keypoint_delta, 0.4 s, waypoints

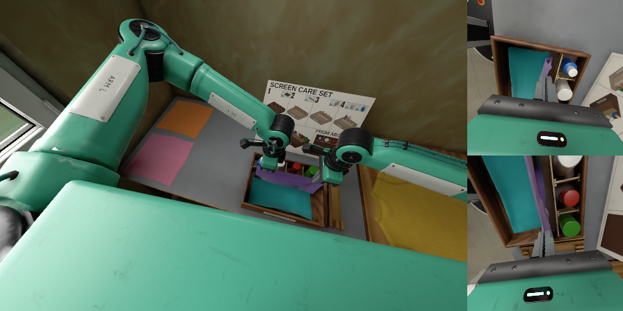R 302 529 232, -1 100 0, 26 1 96, 2. L 121 529 279, 0 100 -1, 27 1 96, 2. Base. Head 12 57. Camera 655, 0 84 54, 100 0 0

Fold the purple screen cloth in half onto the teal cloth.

R495523477500499504498499495 L494523478499500496501500504 B500500500 E500500
